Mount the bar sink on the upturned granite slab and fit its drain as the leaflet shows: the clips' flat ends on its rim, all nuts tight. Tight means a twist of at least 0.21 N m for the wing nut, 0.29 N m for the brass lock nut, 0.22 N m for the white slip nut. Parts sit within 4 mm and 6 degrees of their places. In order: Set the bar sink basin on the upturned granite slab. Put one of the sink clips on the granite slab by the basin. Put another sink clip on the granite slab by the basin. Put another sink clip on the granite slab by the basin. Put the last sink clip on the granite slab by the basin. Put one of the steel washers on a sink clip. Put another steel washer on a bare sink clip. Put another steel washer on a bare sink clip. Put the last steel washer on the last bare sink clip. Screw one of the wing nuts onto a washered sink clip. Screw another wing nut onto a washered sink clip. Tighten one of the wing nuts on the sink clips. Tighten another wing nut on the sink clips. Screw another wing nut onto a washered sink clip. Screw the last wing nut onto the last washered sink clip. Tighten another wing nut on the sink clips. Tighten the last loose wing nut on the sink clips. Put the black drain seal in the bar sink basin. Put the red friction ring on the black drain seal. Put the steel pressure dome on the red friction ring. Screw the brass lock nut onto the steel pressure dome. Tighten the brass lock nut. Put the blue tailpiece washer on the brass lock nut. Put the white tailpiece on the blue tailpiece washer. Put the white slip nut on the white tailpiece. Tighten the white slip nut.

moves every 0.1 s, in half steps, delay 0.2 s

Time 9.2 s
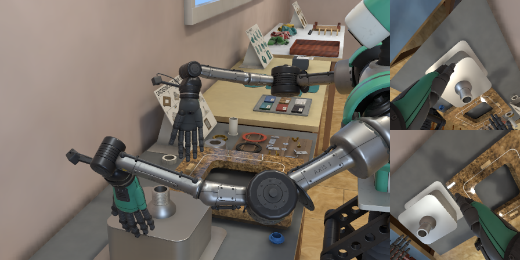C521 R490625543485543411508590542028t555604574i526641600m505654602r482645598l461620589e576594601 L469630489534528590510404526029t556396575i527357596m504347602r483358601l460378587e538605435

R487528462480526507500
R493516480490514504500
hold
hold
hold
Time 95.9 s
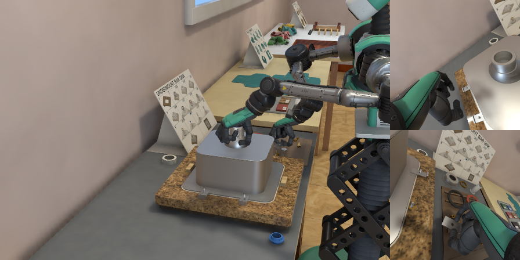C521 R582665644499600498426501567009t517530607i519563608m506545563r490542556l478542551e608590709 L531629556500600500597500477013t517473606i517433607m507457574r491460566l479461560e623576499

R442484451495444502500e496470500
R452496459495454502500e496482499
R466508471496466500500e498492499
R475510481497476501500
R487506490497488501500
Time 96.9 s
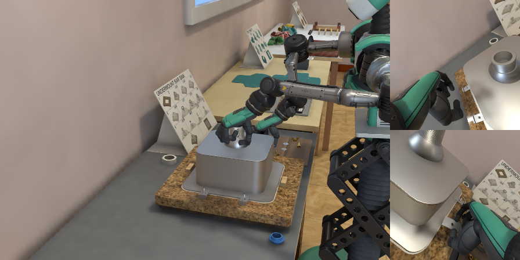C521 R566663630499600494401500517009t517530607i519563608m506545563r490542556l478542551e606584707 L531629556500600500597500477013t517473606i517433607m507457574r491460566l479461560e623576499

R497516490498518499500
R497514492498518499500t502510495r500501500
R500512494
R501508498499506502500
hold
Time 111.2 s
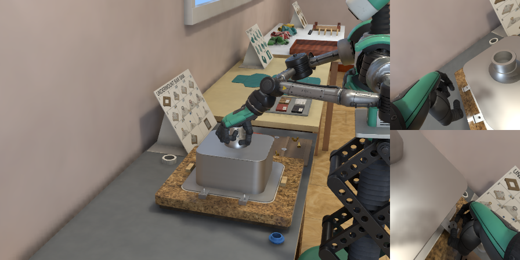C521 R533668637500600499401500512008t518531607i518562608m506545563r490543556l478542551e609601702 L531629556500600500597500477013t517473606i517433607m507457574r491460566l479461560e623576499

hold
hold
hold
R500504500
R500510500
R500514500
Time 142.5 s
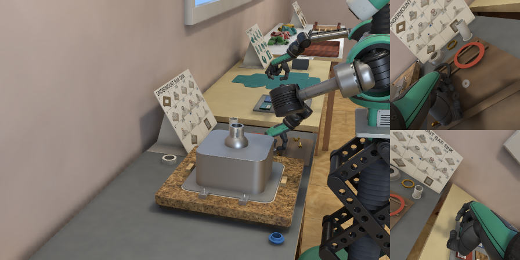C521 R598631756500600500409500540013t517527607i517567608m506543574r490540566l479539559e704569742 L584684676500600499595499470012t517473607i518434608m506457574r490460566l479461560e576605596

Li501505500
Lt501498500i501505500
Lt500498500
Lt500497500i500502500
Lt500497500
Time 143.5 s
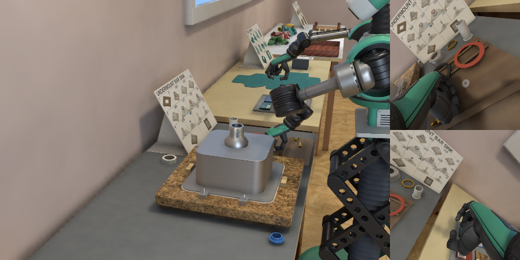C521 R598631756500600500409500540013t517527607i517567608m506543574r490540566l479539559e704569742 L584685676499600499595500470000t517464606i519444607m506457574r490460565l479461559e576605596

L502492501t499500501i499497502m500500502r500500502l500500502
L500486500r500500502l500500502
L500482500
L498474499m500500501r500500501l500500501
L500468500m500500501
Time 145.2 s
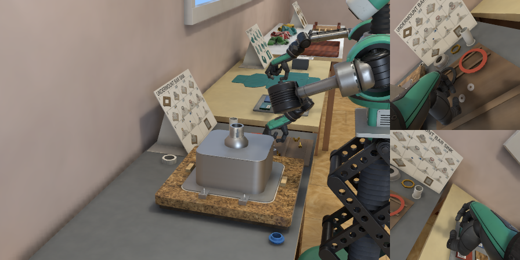C521 R598631756500600500409500540013t517527607i517567608m506543574r490540566l479539559e704569742 L584676676499600499595500470009t517470607i518436608m506457574r490460566l478461559e574602595

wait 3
L498514499e499500502
L498530499501502498500e502506501
L499540497e504512500
L501536498
L501530498
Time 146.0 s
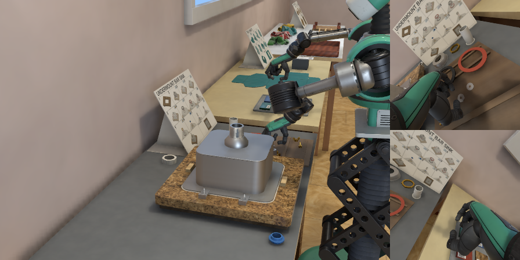C521 R598631756500600500409500540013t517527607i517567608m506543574r490540566l479539559e704569742 L584680676500600499595500469013t517473607i518433608m506457574r490460566l478461559e574603595

L500520500
L500510500
hold
hold
L498506499t501501500
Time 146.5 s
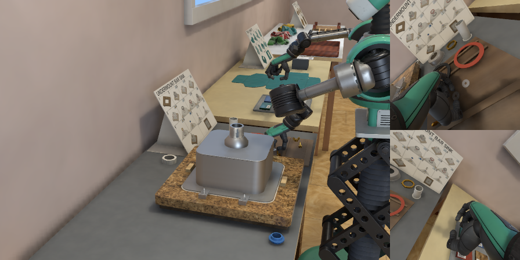C521 R598631756500600500409500540013t517527607i517567608m506543574r490540566l479539559e704569742 L584685676501600499595499469013t516473607i518433608m506457574r490460566l478461559e575605595

L500504500
L502500501
hold
L503502499501500503500t502500500
L503506499
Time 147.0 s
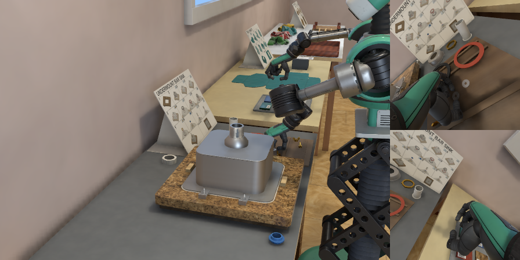C521 R598631756500600500409500540013t517527607i517567608m506543574r490540566l479539559e704569742 L584684676501600499595499469013t517473606i518433608m506457574r490460566l478461559e575605595

hold
L500508500
hold
Lt502501501
hold
L500506500
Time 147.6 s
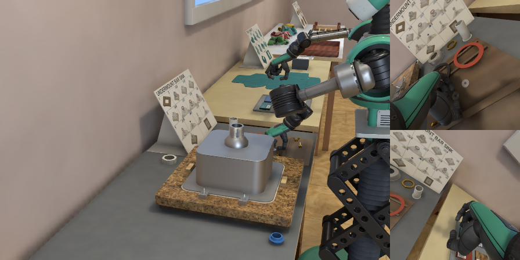C521 R598631756500600500409500540013t517527607i517567608m506543574r490540566l479539559e704569742 L584684676501600499595499469013t517473606i518433608m506457574r490460566l478461559e575605595

L501504498t502501500
L501502498t501495500i500505500
hold
L500502500i500505500
Li501505500
Li501505500
Lt500497500
L500502500t500497500
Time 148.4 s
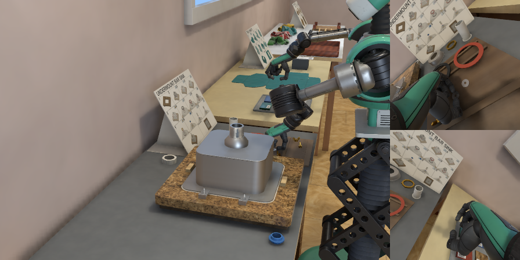C521 R598631756500600500409500540013t517527607i517567608m506543574r490540566l479539559e704569742 L585684676500600499595500469005t517469607i518440608m506457574r490460566l478461559e575605595

Lt500496500
Lt500496500
Lt500500499i500502499
Lt500498498i500504498m500500497r500499498l501500498
Lr500500497
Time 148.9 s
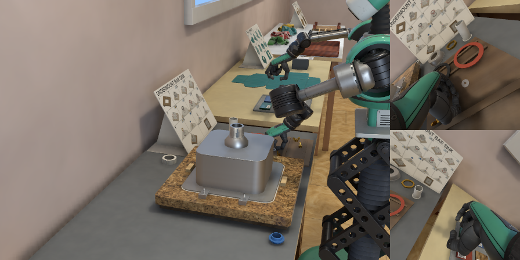C521 R598631756500600500409500540013t517527607i517567608m506543574r490540566l479539559e704569742 L585685676500600499595500469000t518464607i519443608m506457574r490460566l478461559e576606595

L500498500m500500497r500500497l501500497
L500494500t500500501i500497501m500500502r500500502l500500502
L500490500i499497502r500500502l500500502
L498484499
L500478500r500500501l500500501
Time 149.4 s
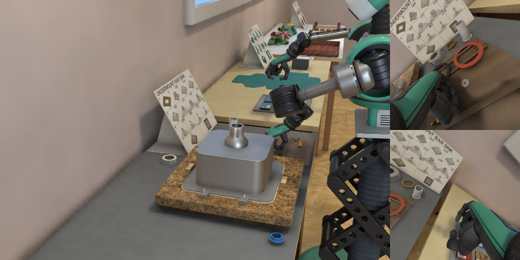C521 R598631756500600500409500540013t517527607i517567608m506543574r490540566l479539559e704569742 L585684676500600499595500469000t518463605i519445607m507457572r490460564l479461558e575605595

L500468500
L500468500e491480501
L500472500
L502482501
hold
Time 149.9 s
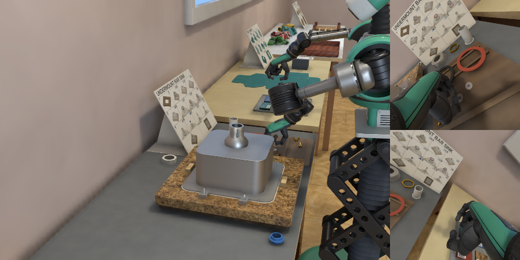C521 R598631756500600500409500540013t517527607i517567608m506543574r490540566l479539559e704569742 L584678676500600499595500469000t518463606i518444608m507457574r490460566l479461560e574602595

hold
hold
Lt500505501i499494500
Lt500510501i499489500
hold
hold
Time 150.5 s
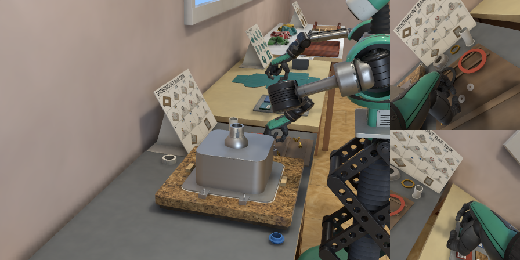C521 R598631756500600500409500540013t517527607i517567608m506543574r490540566l479539559e704569742 L585676676500600499595500469002t518466607i518440608m507457574r490460566l479461560e573601595

hold
hold
Lt500500499
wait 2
L499514497
L497528497
L497538497
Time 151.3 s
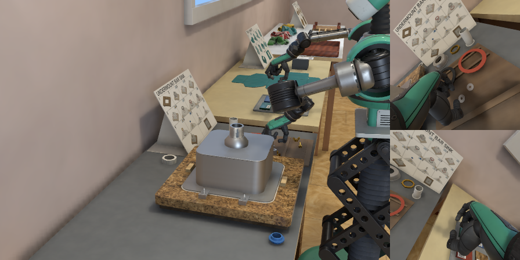C521 R598631756500600500409500540013t517527607i517567608m506543574r490540566l479539559e704569742 L585677676500600499595500469013t518473606i517433608m507457574r490460566l479461560e574602595

L498536499
L501530498
L501520498
L500510500
L499508497500500500500
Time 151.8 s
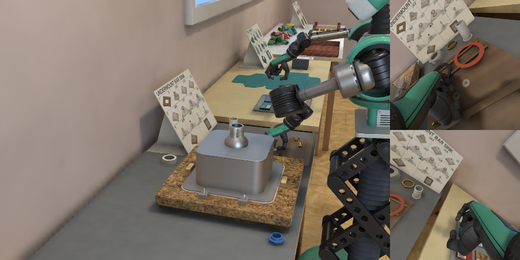C521 R598631756500600500409500540013t517527607i517567608m506543574r490540566l479539559e704569742 L584684676500600499595500469013t517473606i517433608m507457574r490460566l479461560e575606595

L499508497t500501501
hold
hold
L501506498
L501504498
L503500499
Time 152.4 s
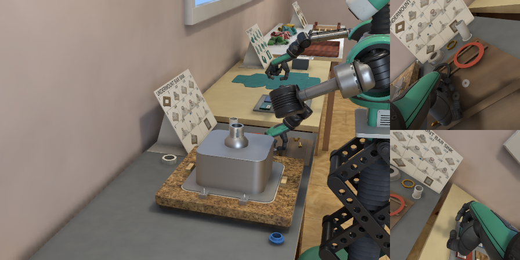C521 R598631756500600500409500540013t517527607i517567608m506543574r490540566l479539559e704569742 L584684676501600499595499469013t517473606i517433608m507457574r490460566l479461560e575606595

hold
L502502501
L500506500
L501508498
hold
hold
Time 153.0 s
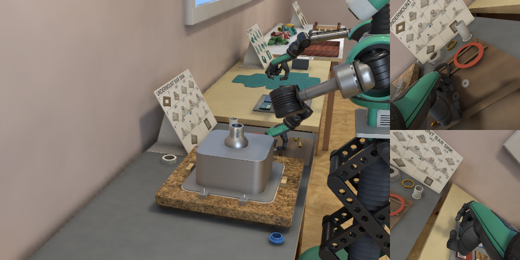C521 R598631756500600500409500540013t517527607i517567608m506543574r490540566l479539559e704569742 L585684676500600500595499469013t517473606i517433608m507457574r490460566l479461560e575606595

L501504498t501501501
L501502498t501498501i500503500
Lt501495500i500505500
Li501505500
Li501505500
Li500505500
L498502499t500498500i500505500
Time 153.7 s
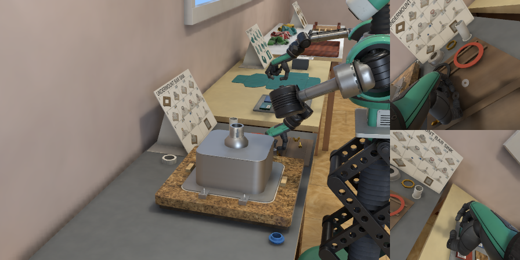C521 R598631756500600500409500540013t517527607i517567608m506543574r490540566l479539559e704569742 L585684676501600499595499469007t517470607i518438608m507457574r490460566l479461560e575606595

Lt500497500
Lt500496500
Lt500496500
Lt500498500
Lt500500499i500503499r500500499l500500499
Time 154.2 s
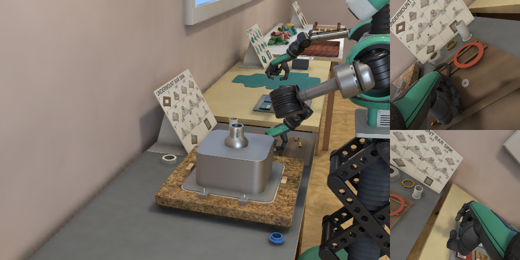C521 R598631756500600500409500540013t517527607i517567608m506543574r490540566l479539559e704569742 L585685676500600499595500469001t517465607i518443608m507457574r490460566l479461560e576606595

Lt501498498i501504498m500500497r500500497l500500497
hold
L500496500t500499501i500498501m500500501r500500501l500500501e497492503
L500492500l500500502
L500486500
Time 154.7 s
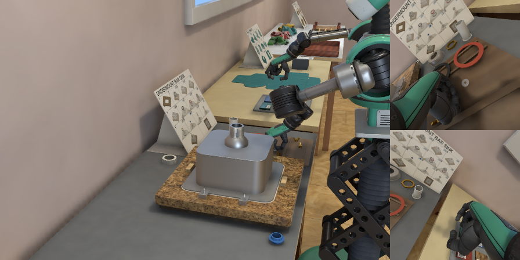C521 R598631756500600500409500540013t517527607i517567608m506543574r490540566l479539559e704569742 L585685676500600499595500469000t518463605i519447606m507457571r491460563l479461557e575606595

L500480500
L500472500
L500468500
L500470500
L500476500
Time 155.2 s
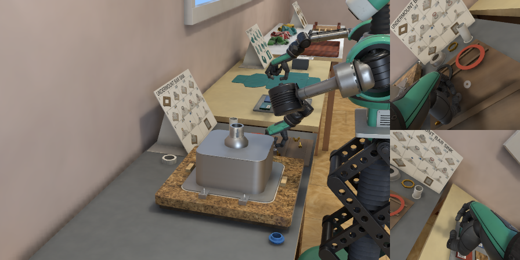C521 R598631756500600500409500540013t517527607i517567608m506543574r490540566l479539559e704569742 L585680676500600500595500469000t518463607i519444608m507457574r491460565l478461559e574603594

L500486500
hold
hold
hold
L499500513t500505500i499494500
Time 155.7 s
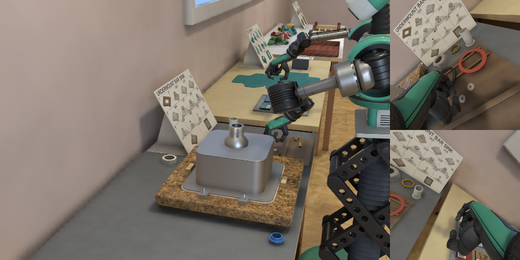C521 R598631756500600500409500540013t517527607i517567608m506543574r490540566l479539559e704569742 L585676676500600499595500469000t518463607i519444608m507457574r491460565l478461559e573602594

L497498525t500510501i499489500
L497500535t500510501i499491500e510496528
L495500539i499495500
L495502535502500501500t500502499
L497502525e511514511
hold
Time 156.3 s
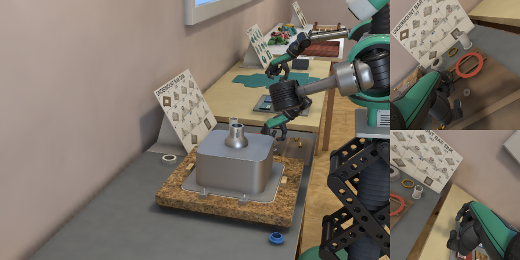C521 R598631756500600500409500540013t517527607i517567608m506543574r490540566l479539559e704569742 L584676683500600499595500469013t517473608i517433608m507457574r491460566l478461559e576602600

hold
L500500500
hold
hold
hold
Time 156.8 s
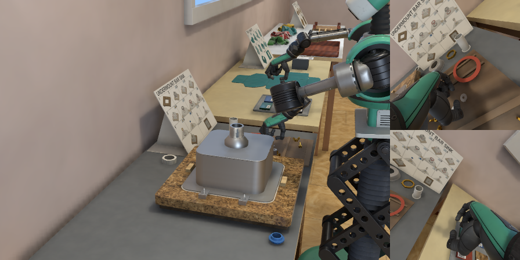C521 R598631756500600500409500540013t517527607i517567608m506543574r490540566l479539559e704569742 L583677685500600500595500469013t518473607i517433608m507457574r491460566l478461559e577604601

L503512503e509520499
L503526508e520536499
L504536506499500497500e526546495
L501536503e525542493
L500530500500500500500e521536491
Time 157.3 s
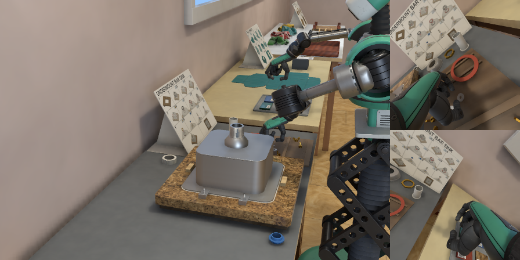C521 R598631756500600500409500540013t517527607i517567608m506543574r490540566l479539559e704569742 L584681686501600500595499469013t518473607i517433608m507457574r491460566l478461559e580609600

L501522498e514526493
Le508514497
hold
hold
hold
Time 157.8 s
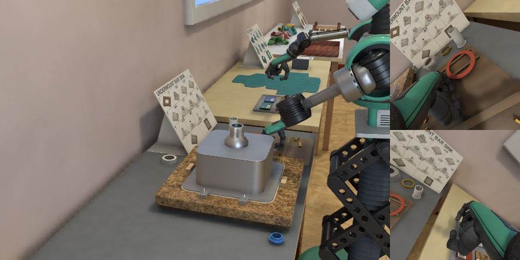C521 R598631756500600500409500540013t517527607i517567608m506543574r490540566l479539559e704569742 L584685686500600500595500469013t518473606i517433607m507457574r491460566l478461559e583615599

hold
L500500500t500497500i500502501e506510496
Lt500495500i501504501
Li501505500
Lt500497500i501505500
Li500505500
Lt500501499i500502499
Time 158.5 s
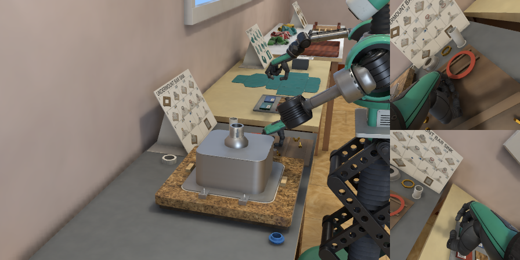C521 R598631756500600500409500540013t517527607i517567608m506543574r490540566l479539559e704569742 L584685686500600500595499469007t518469607i518437608m507457574r491460566l478461559e584616598

Lt500498498i500503498m500500497r500500498l501500498
Lr500500497
Lt500495498i500504499m500500497l501500497
L500498500t500496498m500500497r500500497
L500494500i501505499m500500497r500500497l500500498
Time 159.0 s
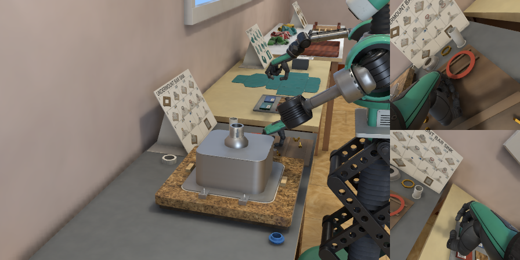C521 R598631756500600500409500540013t517527607i517567608m506543574r490540566l479539559e704569742 L584685686501600500595499469007t518470607i518438608m507457571r491460563l479461557e584616599

L500488500m500500497l500500498
L500480500t500497499i501504498m500500497r499499498l500500498
L500472500t500499499m500499498l500499499
L498466499m500499500r499498499
L498468499m500500501r500499500
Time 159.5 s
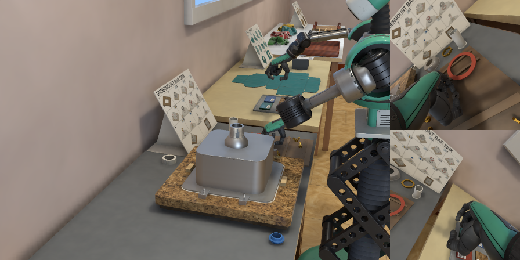C521 R598631756500600500409500540013t517527607i517567608m506543574r490540566l479539559e704569742 L584682686501600500595499469007t518469607i518438608m507456566r490460560l479460554e583615598

L501476498l500500501
hold
L500496500
hold
hold
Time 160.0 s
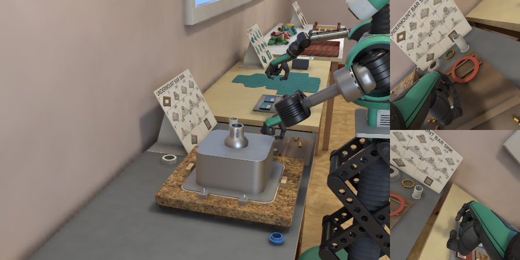C521 R598631756500600500409500540013t517527607i517567608m506543574r490540566l479539559e704569742 L584677686501600500595499469007t518470607i518438608m507456567r490459560l478460555e582614598

hold
L486488488
L467474474
L446460457500502500500e461472448
L434452445500504500500e457464435
L426446438500504500500e457460425
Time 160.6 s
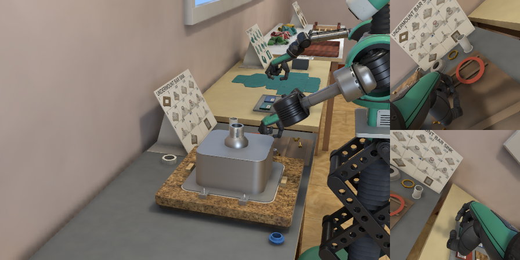C521 R598631756500600500409500540013t517527607i517567608m506543574r490540566l479539559e704569742 L578673682500600500595500469007t518470607i518438608m507456567r490459560l478460555e578611592

L423442434500504500500
L422442432
L422440432500504500500
L425440429e483458418
L426440427500504500500e488454418
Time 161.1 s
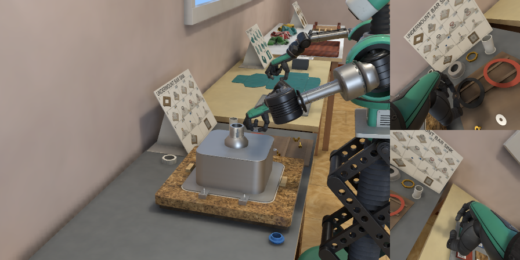C521 R598631756500600500409500540013t517527607i517567608m506543574r490540566l479539559e704569742 L559658666500600500594500465007t518470607i518438608m507456567r490459560l478460555e569602572

L428440426500504500500e494454418
L431442425498504499500
L434440422498504499500
L436440418500504500500
L439442415500504500500
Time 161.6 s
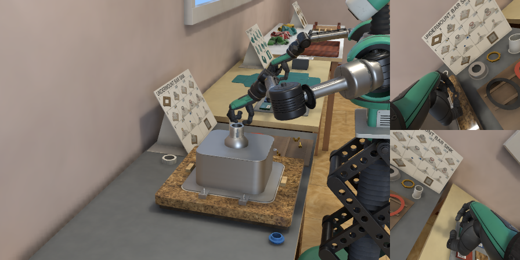C521 R598631756500600500409500540013t517527607i517567608m506543574r490540566l479539559e704569742 L542644647500600499593500462007t518470607i518438608m507456567r490459560l478460555e568591552

L441444411500504500500e526462424
L444450409500504500500e531466428
L446460403500504500500e538472427
L450470398e542478428
L452474394500504500500e547480431
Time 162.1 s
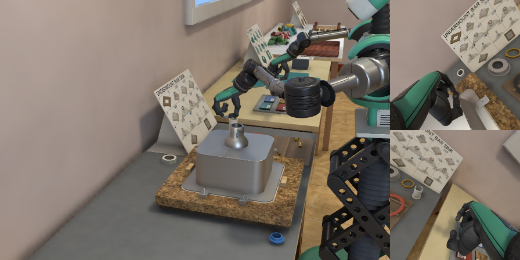C521 R598631756500600500409500540013t517527607i517567608m506543574r490540566l479539559e704569742 L527631625500600500591500459007t518470607i518438608m507456567r490459560l478460555e576583532

L456478390500504500500e549482438
L459484389500504500500e552482441
L464496386500504500500
L468506386500504500500
L473516386500504500500t499498499
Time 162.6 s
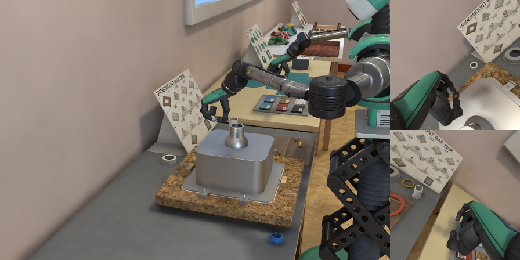C521 R598631756500600500409500540013t517527607i517567608m506543574r490540566l479539559e704569742 L516627598500600500589500455007t518470607i518438608m507456567r490459560l478460555e588579517

L474522388500504500500i501505498l501500499
L478526394i501505497m500500499r500500499
L482534406500502500500t499497498m500499498r500499498l500499498
L488552428498502499500
L490574449498502499500
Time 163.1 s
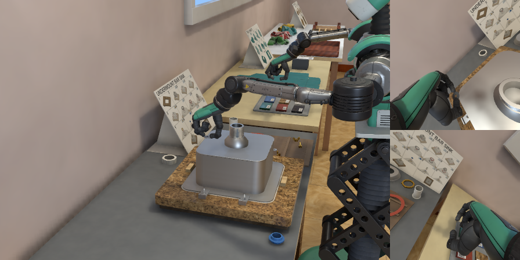C521 R598631756500600500409500540013t517527607i517567608m506543574r490540566l479539559e704569742 L510632571500600500588500453008t518470607i518438608m507456566r490458559l479459553e599577508

L493594465500502500500
L493606469
L496602473
L497588475
L499566482499500502500m500500499
